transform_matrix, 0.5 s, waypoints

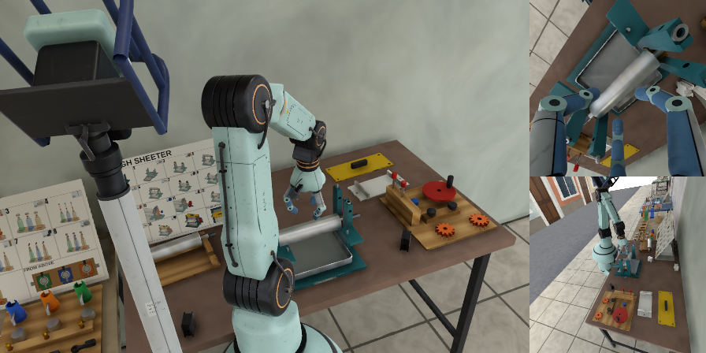R 260 -220 203, 4 2 -100, 96 26 5, 58, tips 0 -37 146, 32 18 147, -32 19 147. Base. Camera -629 100 978, 80 -18 -57, -29 -95 -10
matrix: -0.261 0.965 0.042 0.260 0.965 0.260 0.020 -0.220 0.009 0.045 -0.999 0.203; gripper: 0.058; thumb: 0.000 -0.037 0.146; index: 0.032 0.018 0.147; middle: -0.032 0.019 0.147
base: 0.000 0.000 0.000

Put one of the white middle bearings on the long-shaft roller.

matrix: -0.711 0.703 0.003 0.408 0.703 0.711 0.029 -0.155 0.018 0.023 -1.000 0.188; index: 0.032 0.018 0.146; middle: -0.032 0.018 0.146
